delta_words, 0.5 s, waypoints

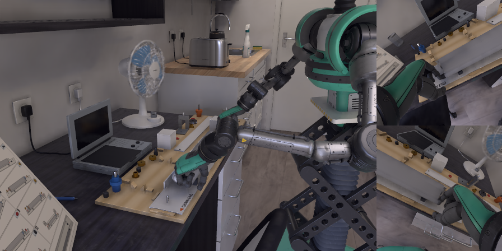R 148 462 1177, -6 98 -20, -94 1 34, 12, tips 15 27 124, 16 65 125, 7 44 74, -10 40 66, -22 38 59. L 13 458 803, 8 98 18, 94 -1 -34, 12, tips 15 -27 124, 17 -63 125, 6 -43 74, -10 -40 66, -21 -39 60. Base. Camera 511, 0 33 94, 100 0 0

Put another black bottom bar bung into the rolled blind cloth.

R right 3 away 6 tipaway 0 open 1t500500500i499502500m499500500r500500500l501500500 L left 1 down 1 near 5 tipaway 0 open 1t500500500i498497501m500500500r500500500l500500500 B500500500
